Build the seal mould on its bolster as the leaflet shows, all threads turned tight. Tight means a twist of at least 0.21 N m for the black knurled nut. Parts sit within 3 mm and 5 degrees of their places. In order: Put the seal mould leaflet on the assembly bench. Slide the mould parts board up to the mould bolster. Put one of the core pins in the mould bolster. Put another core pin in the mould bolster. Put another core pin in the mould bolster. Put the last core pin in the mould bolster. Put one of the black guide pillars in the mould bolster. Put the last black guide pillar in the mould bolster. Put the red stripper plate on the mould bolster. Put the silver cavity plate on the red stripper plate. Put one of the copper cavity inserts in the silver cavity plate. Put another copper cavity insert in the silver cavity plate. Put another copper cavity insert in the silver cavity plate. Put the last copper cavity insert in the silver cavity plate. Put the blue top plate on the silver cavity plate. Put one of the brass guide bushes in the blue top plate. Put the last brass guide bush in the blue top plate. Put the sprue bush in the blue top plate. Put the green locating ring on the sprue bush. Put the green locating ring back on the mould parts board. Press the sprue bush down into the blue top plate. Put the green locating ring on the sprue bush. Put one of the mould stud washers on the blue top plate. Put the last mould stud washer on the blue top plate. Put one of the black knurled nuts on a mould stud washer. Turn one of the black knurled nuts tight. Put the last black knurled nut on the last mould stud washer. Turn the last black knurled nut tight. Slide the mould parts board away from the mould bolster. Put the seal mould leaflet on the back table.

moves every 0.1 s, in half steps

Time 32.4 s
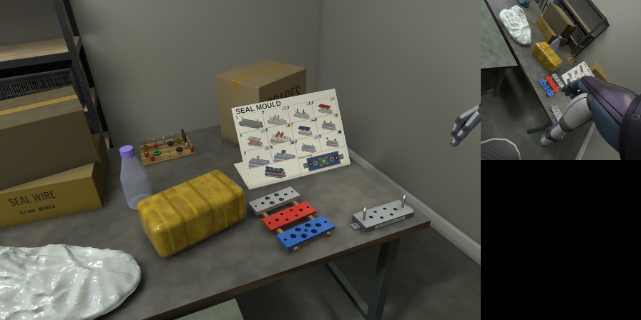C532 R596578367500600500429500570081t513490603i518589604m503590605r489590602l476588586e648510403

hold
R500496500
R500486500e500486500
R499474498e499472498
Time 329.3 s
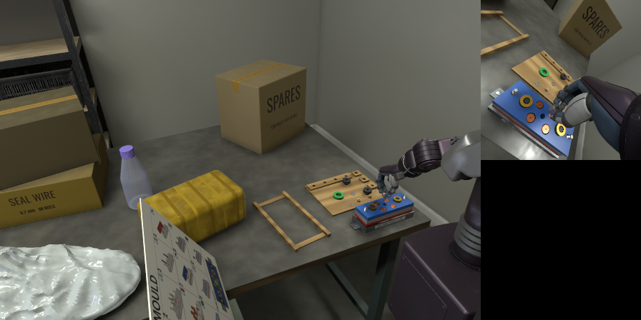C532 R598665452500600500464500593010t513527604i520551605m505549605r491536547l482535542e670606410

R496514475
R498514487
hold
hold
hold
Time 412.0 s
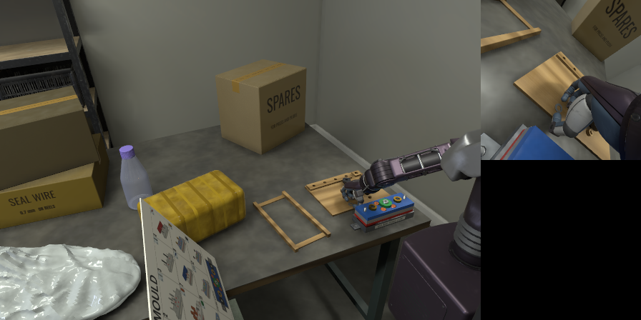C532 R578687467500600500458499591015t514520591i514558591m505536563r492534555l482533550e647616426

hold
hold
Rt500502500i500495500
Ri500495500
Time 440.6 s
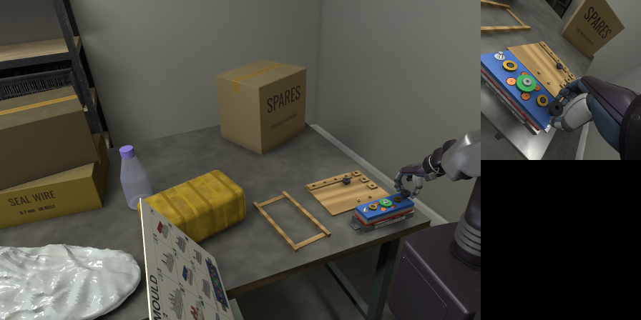C532 R615668456498600500451499587032t512517604i520563605m504561605r491535548l482534544e684618399

Rt500497500r500498506l500500504
Rr500499504l500499503
Rr500500503l500500501
Rr500500502l500500501
Rl500500501
Rr500500502
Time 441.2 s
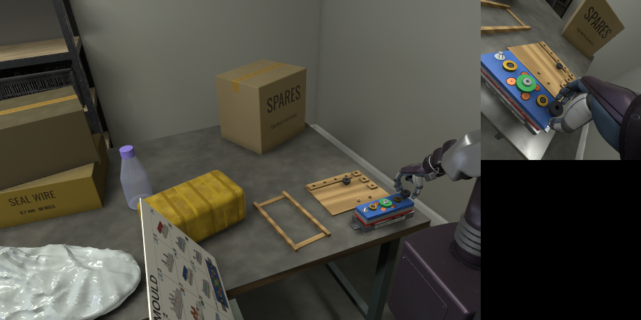C532 R615668456498600500450499587035t512515604i520563605m505563605r491534554l482533548e684618399

Rl500500501
R490500499l501500501
R473502499499500496500l501500501
R459502503
R455502508501498498500l500500501
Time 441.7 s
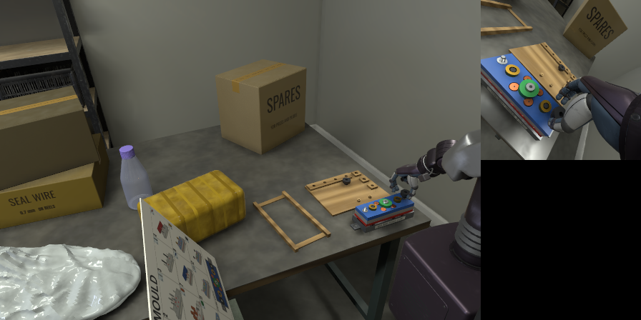C532 R611669457500600500450500587035t512515604i520563605m505563605r491534555l482533549e681616403

R467500523501496498500
R480498540500496500500e473484525
R501498547500496500500e482490515
R527498540
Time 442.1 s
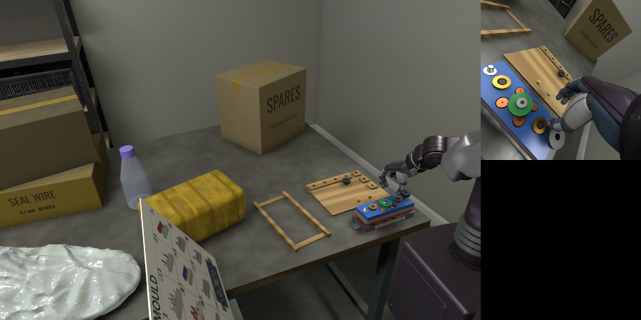C532 R607669464500600500448500585035t514516604i520563605m505563605r491534555l482533550e675614408

R543500516500496500500
R544500487
R529500463502496501500
R502500450t500496501
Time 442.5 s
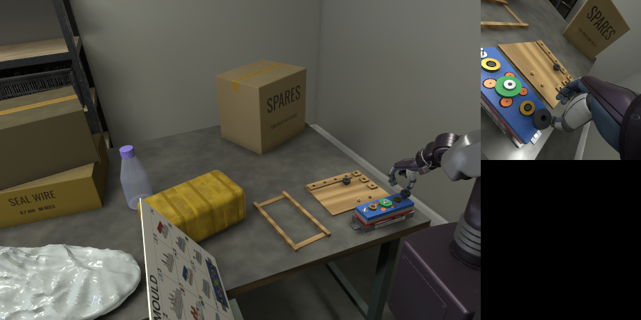C532 R614669465500600500447500585032t511519604i520563605m505563605r491534555l482533550e680616403

R475500456500496500500t502495501
R452500473498496499500t505495501
R447500501500496500500t508500501
R460498531500496500500t508506500
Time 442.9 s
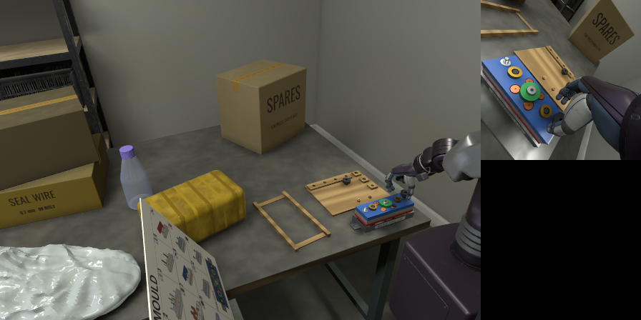C532 R608669458500600500444500583043t511507605i520563605m505563605r491534555l482533550e679616405

R489498545500496500500t505509500e475492523
R520500542t501507500e494494504
R540500520502496501500t499504500
R547500492t497501500
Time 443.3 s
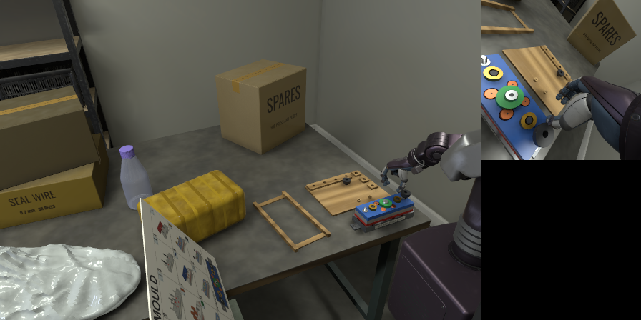C532 R610669466500600500442500581031t517519605i520563605m505563605r491534555l482533550e677615407

R532500467500496500500t496498500
R506500449t496494500
R479500451500496500500t499491501
R452500467500496500500t504491501
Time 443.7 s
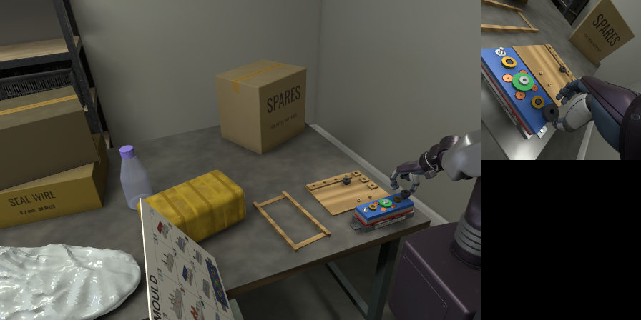C532 R614669459500600500440500580034t505517604i520563605m505563605r491534555l482533550e682617402

R444500496500496500500t509496501
R455500527500496500500t511504500
R484500543500496500500t506509500
R517500544500496500500t501510500
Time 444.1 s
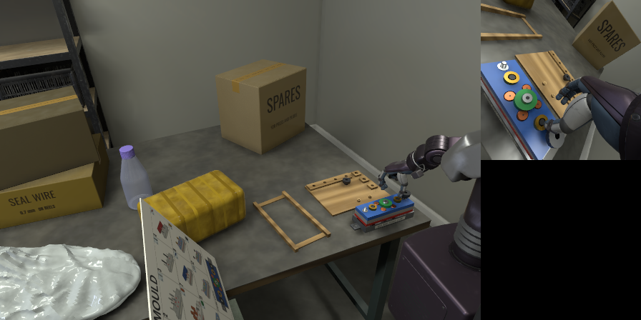C532 R606669463500600500437500578039t518511604i520563605m505563605r491534555l482533550e676616408

R539500523t497506500
R547500497500496500500t494503500e529502470
R535500470t493499500e533504465
R511500449500496500500t495494500e527506469
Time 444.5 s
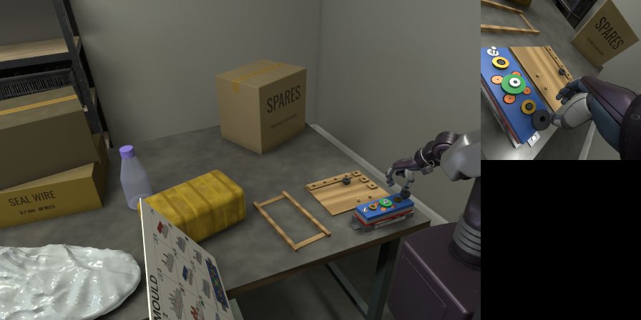C532 R614669464500600500436500577027t513523603i520563605m505563605r491534555l482533550e680616404

R481502449500496500500t498492501
R455500464500496500500t503491501
R446498492500496500500t508496501
R454500525500496500500t511504501
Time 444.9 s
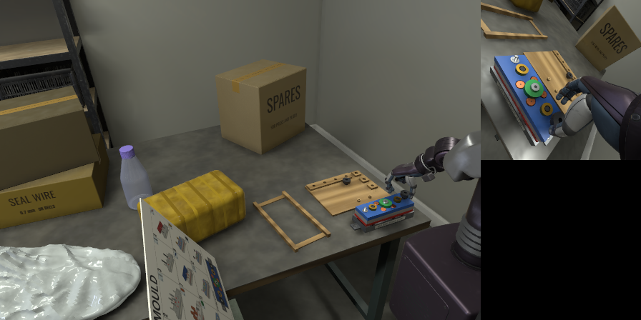C532 R609669458500600500434500575045t509505604i520563605m505563605r491534555l482533550e679616404

R479500544500496500500t507510500
R512500546500496500500t502512500
R537500527500496500500t497509500
R547500497502496501500t496505500
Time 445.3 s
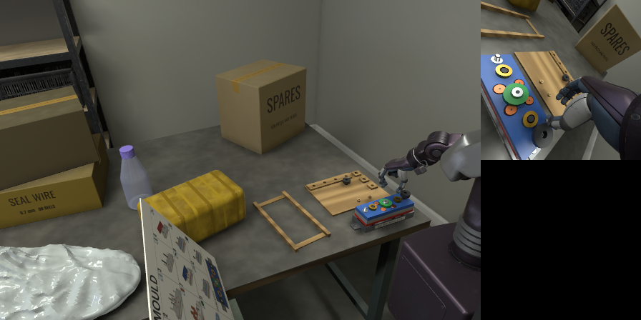C532 R609669466500600499431500573032t517518604i520563605m505563605r491534555l482533550e677616407

R535500470502496501500t496501500
R512500451t497497500
R497500453500498500500t499493501
R491500470t504492501
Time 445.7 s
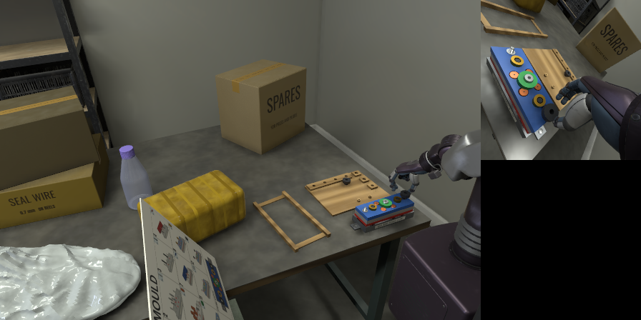C532 R614669459500600501430499571031t506519604i520563605m505563605r491534555l482533550e682618401

Rt508494501
Rt508498500
Rt507500500
R492500497t505502500e494492504
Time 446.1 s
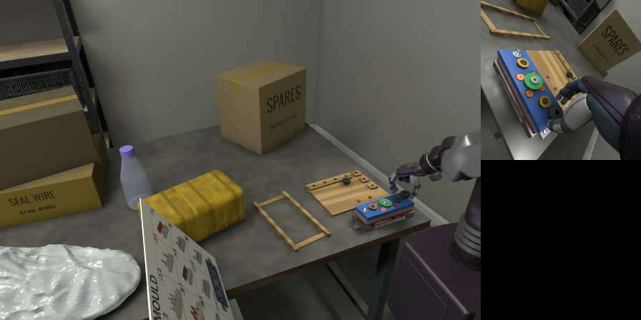C532 R613669458500600500430499571038t513512604i520563605m505563605r491534555l482533550e683618401

R472500490t502503500
R451498490
R451498513t500505500
R472500539t498502500
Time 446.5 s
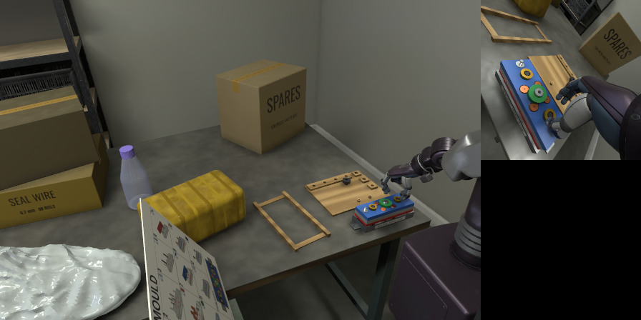C532 R606669458500600500430500571036t516515604i520563605m505563605r491534555l482533550e678616406

R504500550t497501500
R530500542
R546498515t498500500
R547500486
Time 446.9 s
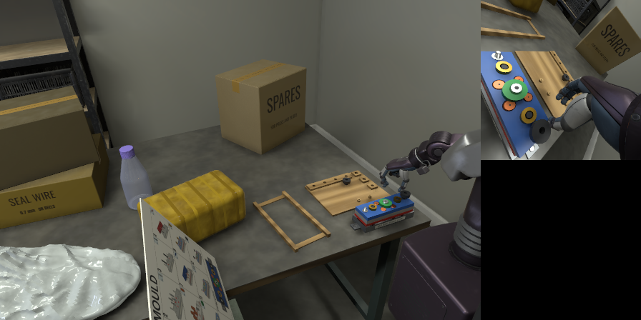C532 R610670466500600500430500571034t513517604i520563605m505563605r491534555l482533550e677617407

R526498460
R498498449
R468498458t502498500e501490496
R447500476
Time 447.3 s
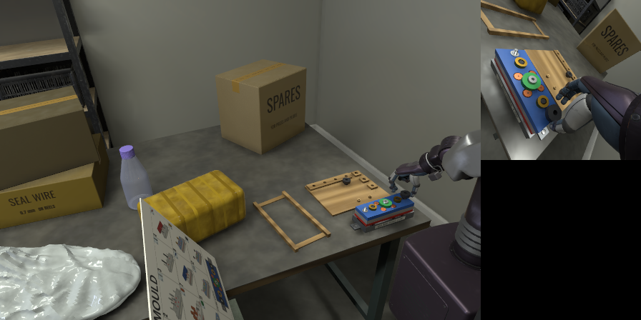C532 R612670458500600501430499571039t507511604i520563605m505563605r491534555l482533550e682618402

R446498509t508504500
R464498539t506508500
R499500548t502506500
R528500541t499503500
